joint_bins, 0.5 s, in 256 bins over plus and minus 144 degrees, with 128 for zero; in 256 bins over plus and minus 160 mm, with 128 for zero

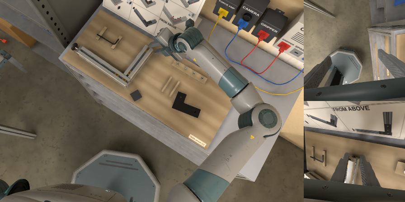R joints 81 42 -81 94 -90 61 -104, 706 -133 896, 24 48 -85, -38 -76 -53, 30. L joints 90 64 -62 131 -71 111 -45, 422 331 1040, 0 0 -100, 91 -42 0, 128. Torso joints 639. Base. Camera 240 -182 1867, 24 2 -97, 15 -99 1

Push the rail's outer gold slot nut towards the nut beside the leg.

129 129 126 134 125 127 134 60 128 128 128 128 128 128 128 255 128 128 128 128
